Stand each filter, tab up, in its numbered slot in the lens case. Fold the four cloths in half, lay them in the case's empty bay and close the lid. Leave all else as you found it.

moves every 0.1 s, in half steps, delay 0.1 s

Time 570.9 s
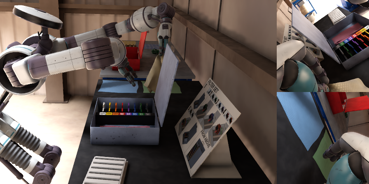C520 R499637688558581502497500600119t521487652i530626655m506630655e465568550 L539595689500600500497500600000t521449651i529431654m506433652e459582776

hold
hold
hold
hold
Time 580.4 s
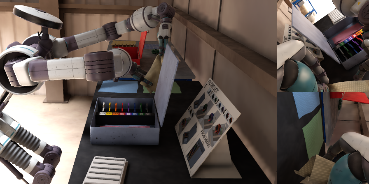C520 R523638685582557503497500600035t521531653i530586654m506588654e467580547 L539595689500600500497500600000t521449651i529431654m506433652e459581776

R482496502
R484496502t500499500
R484496502
R484496502
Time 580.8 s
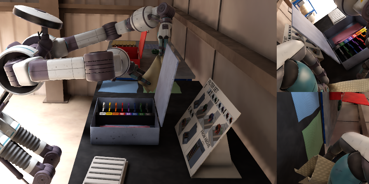C520 R519637685582557503497500600035t521531653i530586654m506588654e466580547 L539595689500600500497500600000t521449651i529431654m506433652e459581776

R490498501
hold
hold
hold
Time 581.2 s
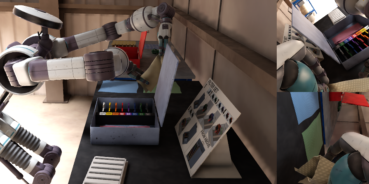C520 R518637685582557503497500600036t521531653i530586654m506588654e466579547 L539595689500600500497500600000t521449651i529431654m506433652e459581776

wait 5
Rt500503500i500499500m500499500
Rt501506499i500496500m500498500
Rt501512497i500492499m500496499
Rt502522494i500486497m500492498
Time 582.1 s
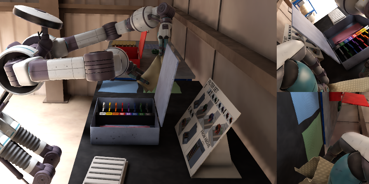C520 R518637685582557503497500600026t522537652i530581654m506585654e466579547 L539595689500600500497500600000t521449651i529431654m506433652e459581776

Rt502526491i500483495m500490497
Rt502518494m500492498
Rt501513496i500490497m500493499
Rt501513495i500489496m500495499
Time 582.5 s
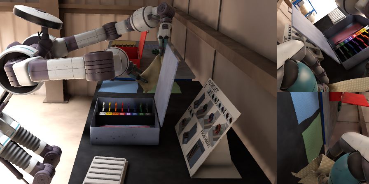C520 R518637685582557503497500600000t523554648i530572652m506575651e466579547 L539595689500600500497500600000t521449651i529431654m506433652e459581776

Rt501514495i499487496m500495499
Rt502515494i499485495m500495499
Rt502516494i499484495
Rt502517493i500483494m500496499
